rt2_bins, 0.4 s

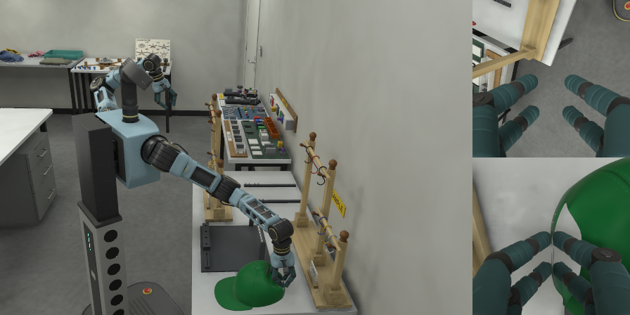R 310 -665 48, 11 -8 -99, -82 56 -14, 0, tips 19 -7 132, 19 8 132, -19 9 133, -19 -6 133. L 373 269 453, 34 -7 -94, -92 21 -34, 25, tips 18 21 131, 19 -21 131, -19 -21 131, -19 20 131. Base. Camera -577 -1435 1060, 58 70 -42, 78 -62 5

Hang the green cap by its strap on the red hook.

0 108 141 195 99 88 115 255 128 128 128 128 128 128 128 128 128 128 128 128 128 128 128 128 128 128 197 128 128 128 128 128 128 128 128 128 128 128 128 128 128 128
